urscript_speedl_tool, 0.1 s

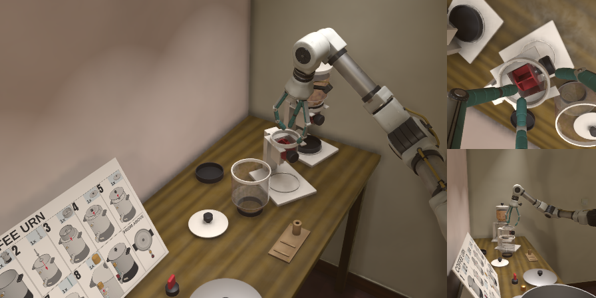R 198 748 1229, -11 97 23, -55 13 -82, 45, tips 0 -13 200, 53 31 199, -11 6 200. Base. Camera 986, -1 56 83, 100 1 0

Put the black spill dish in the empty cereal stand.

speedl(in_tool([-0.161, -0.066, 0.000, 0.01, -0.12, -0.12]), a=5)
rq_move(189)
set_thumb([0.000, 0.000, 0.000])
set_index([-0.035, -0.022, 0.000])
set_middle([0.000, 0.000, 0.000])
set_base([0.000, 0.000, 0.00])
